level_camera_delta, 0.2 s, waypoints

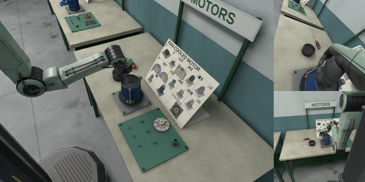R -83 692 770, -1 100 0, 26 1 96, 0, tips 21 43 129, 25 67 130, 8 53 84, -13 49 75. Base. Camera 835, 0 72 69, 100 0 0

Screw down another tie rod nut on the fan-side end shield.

R498501499500560499501t502508497i501494497m500500497r500501496 B499500500
